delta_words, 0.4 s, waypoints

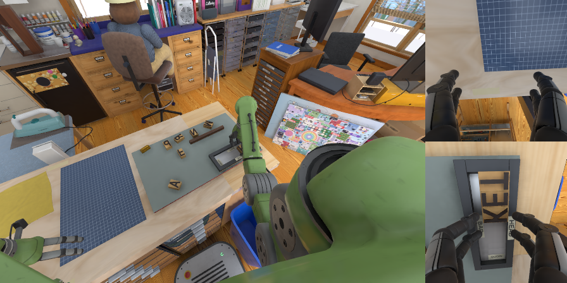R 138 649 476, 3 100 -6, 52 -7 -85, 57, tips 18 -36 147, 18 36 147, -18 35 146, -18 -35 147. L -498 614 27, 0 100 0, 90 0 44, 126, tips 18 74 147, 18 -74 147, -18 -74 147, -18 74 147. Base. Head -26 51. Camera 703, 0 78 62, 100 0 0

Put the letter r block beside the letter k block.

R left 48 up 31 away 14 cw 11 tipleft 2 close 1t500500500i500500500m500500500r500500500 L right 0 B500500500
